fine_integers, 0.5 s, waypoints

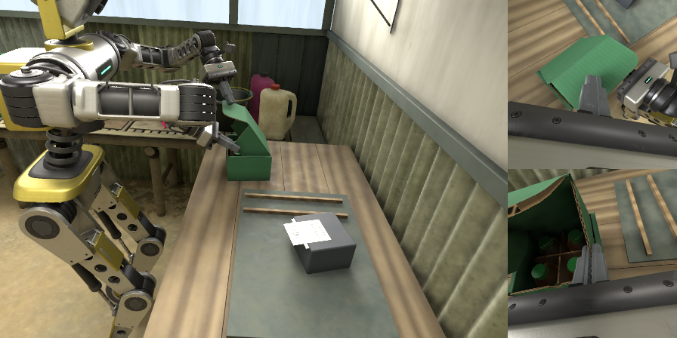R 444 47 119, 86 0 -51, -1 -100 -1, 2. L 429 147 236, 40 -53 -75, -80 -61 0, 0. Base. Camera 403 -837 581, 10 85 -52, 100 -8 5
44432,4741,11904,-27223,154,-15586,200,42883,14658,23553,23960,-11861,9121,0,0,0,0

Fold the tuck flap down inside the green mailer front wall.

44509,4759,11919,-27320,184,-15465,25,42743,14839,19050,22609,-12149,10035,0,-4,1,3
